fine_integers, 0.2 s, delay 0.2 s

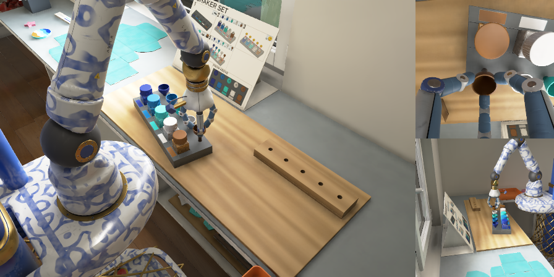R 424 50 101, 0 0 -100, 57 82 0, 33, tips 0 -25 145, 21 12 145, -21 12 145. Base. Camera -60 -558 798, 47 55 -69, 75 -66 -2
42395,5037,10055,-9405,-29959,-3,3304,0,-2528,14544,2086,1214,14530,-2112,1169,14516,0,0,0

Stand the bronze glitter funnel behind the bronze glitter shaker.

42427,5064,8114,-9405,-29961,-4,1796,0,-1077,13918,289,131,13637,-248,195,13635,-1,-13,-1
